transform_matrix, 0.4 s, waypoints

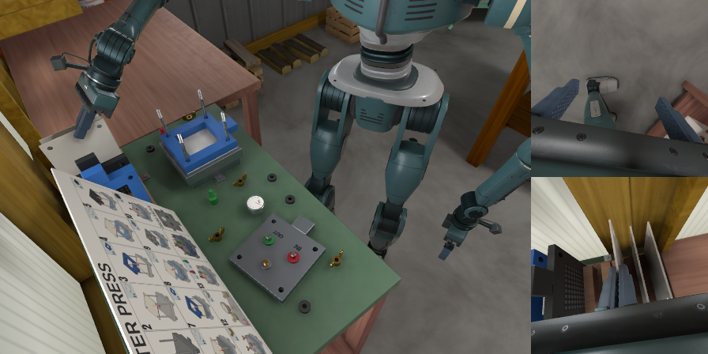R 537 -544 1032, 63 -32 -71, -45 -89 0, 2. L 97 327 495, -1 -1 -100, 99 -17 -1, 110. Camera 853 134 1533, -55 -35 -75, -46 88 -7
right matrix: 0.635 -0.450 0.628 0.537 -0.316 -0.893 -0.320 -0.544 0.704 0.004 -0.710 1.032; gripper: 0.002
left matrix: 0.170 0.985 -0.007 0.097 0.985 -0.170 -0.007 0.327 -0.008 -0.005 -1.000 0.495; gripper: 0.110

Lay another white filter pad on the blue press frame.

right matrix: 0.579 -0.239 0.780 0.571 0.091 -0.931 -0.353 -0.524 0.810 0.275 -0.517 1.169; gripper: 0.000
left matrix: 0.170 0.985 -0.006 0.097 0.985 -0.170 -0.007 0.327 -0.008 -0.005 -1.000 0.495
